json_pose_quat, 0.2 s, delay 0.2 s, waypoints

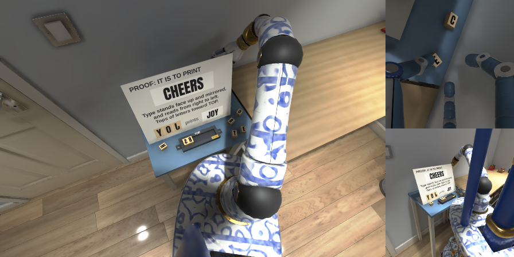R 656 109 920, 0 56 -83, 88 39 27, 52, tips 0 -34 146, 29 17 147, -30 17 147. Base. Head 7 63. Camera 3 158 1493, 45 5 -89, 11 -99 0
{"arm": {"position": [0.656, 0.109, 0.920], "rotation": [0.148, -0.491, -0.821, -0.251], "gripper": 0.052, "thumb": [0.000, -0.034, 0.146], "index": [0.029, 0.017, 0.147], "middle": [-0.030, 0.017, 0.147]}, "base": [0.000, 0.000, 0.000], "head": [0.115, 1.096]}

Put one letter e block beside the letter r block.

{"arm": {"position": [0.658, 0.109, 0.876], "rotation": [0.154, -0.474, -0.823, -0.273], "index": [0.030, 0.017, 0.147]}, "head": [0.097, 1.081]}
